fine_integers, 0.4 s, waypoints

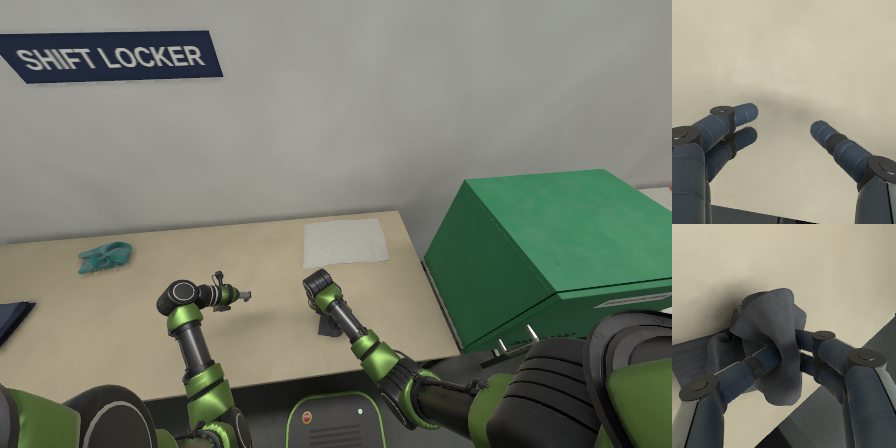R 429 -51 869, -9 -57 -81, -14 -80 58, 6, tips 0 -10 141, 12 13 145, -12 14 146. L 467 318 952, 26 1 -97, 21 -98 5, 45, tips 0 32 146, 12 -30 147, -12 -31 147. Base. Head -5 48. Camera 112 -5 1731, 67 -6 -74, -9 -100 0
42917,-5058,86880,25146,-2181,-588,632,0,-1003,14129,1151,1296,14545,-1152,1383,14594,46722,31838,95234,30781,3404,4065,4520,0,3186,14574,1151,-3025,14668,-1152,-3063,14680,0,0,0,-874,8377

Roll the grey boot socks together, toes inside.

42795,-4133,86820,22679,-1495,-615,0,0,753,13228,1152,-494,13753,-1152,-461,13744,46711,31815,95244,30778,3403,4066,4534,0,3144,14575,1151,-3048,14668,-1152,-3042,14678,-8,4,0,-851,8375
